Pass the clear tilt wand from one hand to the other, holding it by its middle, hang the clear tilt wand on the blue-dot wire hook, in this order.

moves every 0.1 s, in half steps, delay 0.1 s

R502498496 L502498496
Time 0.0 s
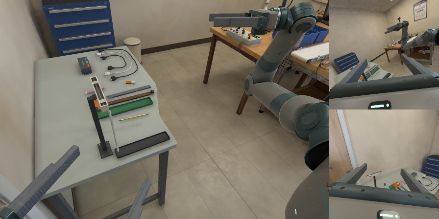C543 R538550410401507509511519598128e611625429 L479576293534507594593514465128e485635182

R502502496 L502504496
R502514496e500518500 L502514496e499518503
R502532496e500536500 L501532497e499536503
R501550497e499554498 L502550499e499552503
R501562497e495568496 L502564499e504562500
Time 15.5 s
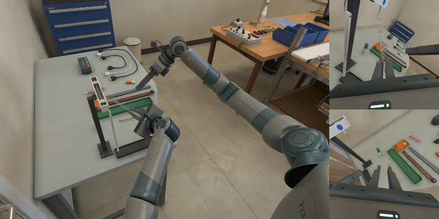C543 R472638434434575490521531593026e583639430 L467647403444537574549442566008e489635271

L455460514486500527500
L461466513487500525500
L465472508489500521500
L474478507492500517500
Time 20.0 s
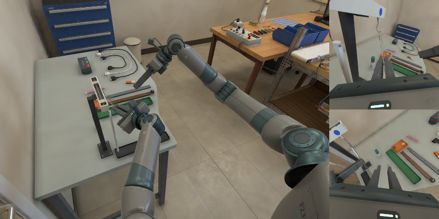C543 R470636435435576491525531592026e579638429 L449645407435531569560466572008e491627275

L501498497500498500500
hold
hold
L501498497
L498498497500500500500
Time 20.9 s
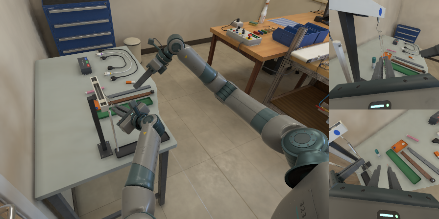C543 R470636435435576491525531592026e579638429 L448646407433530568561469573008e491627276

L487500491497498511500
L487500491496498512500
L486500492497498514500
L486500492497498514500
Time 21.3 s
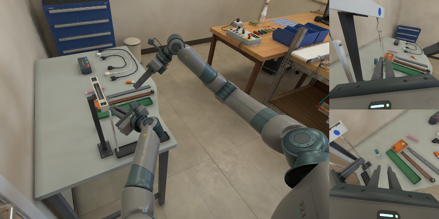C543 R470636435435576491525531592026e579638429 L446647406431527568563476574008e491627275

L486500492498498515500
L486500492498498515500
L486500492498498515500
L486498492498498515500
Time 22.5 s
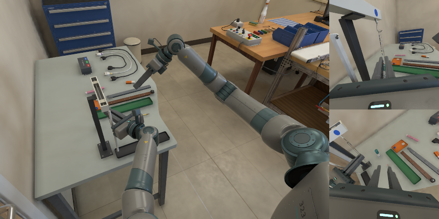C543 R470636435435576492525531592026e579638429 L438648405425511565565499576008e492630276

hold
hold
hold
L502498496500500500518
hold
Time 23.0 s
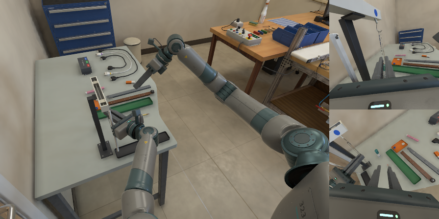C543 R470636435435576492525531592026e579638429 L438648405425510565565500576008e492630276

hold
hold
hold
hold
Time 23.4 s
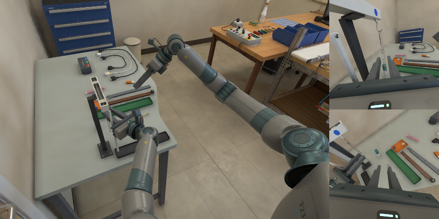C543 R470636435435576492525531592026e579638429 L438648404425511565565500576026e492630276

hold
hold
L505496497
L516496488
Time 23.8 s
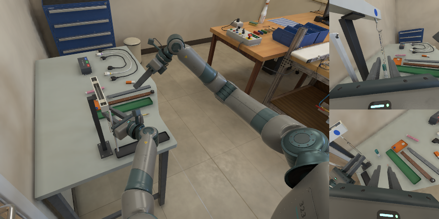C543 R470636435435576492525531592026e579638429 L438648404425511565565500576026e492630276

L532496475
L556496465
L574498460
L589498461
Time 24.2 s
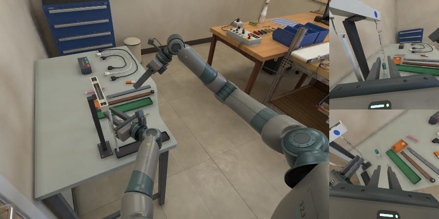C543 R470636436435576491525531592026e579638429 L441648402425511565565500576026e490630273

L595498464
L591498469
L578500474
L553500483
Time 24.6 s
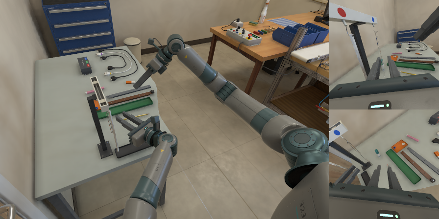C543 R470636435435576491525531592026e579638429 L458648396425510565566500575026e488632269

hold
hold
hold
hold
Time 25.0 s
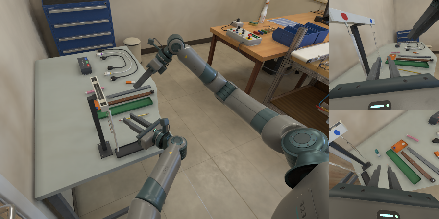C543 R470636435435576491525531592026e579638429 L464648394425511565565500576026e488633269

hold
hold
hold
hold
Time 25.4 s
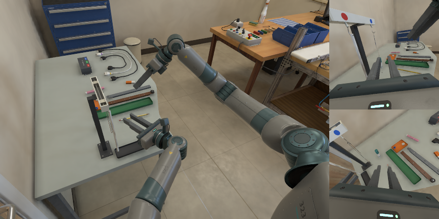C543 R470636435435576491525531592026e579638429 L464648394425511565565500576026e488633269

hold
hold
hold
hold
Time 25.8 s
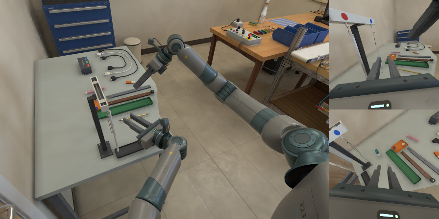C543 R470636435435576491525531592026e579638429 L464648394425511565565500576026e488633269

done
